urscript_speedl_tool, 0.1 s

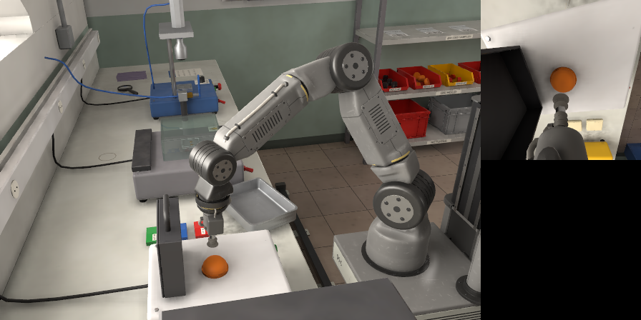R -80 600 756, -6 100 0, 97 6 22, 40. Camera 791, -2 47 88, 100 3 0

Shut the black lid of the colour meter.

speedl(in_tool([0.002, -0.033, -0.186, 0.60, 0.03, 0.01]), a=5)
rq_move(0)
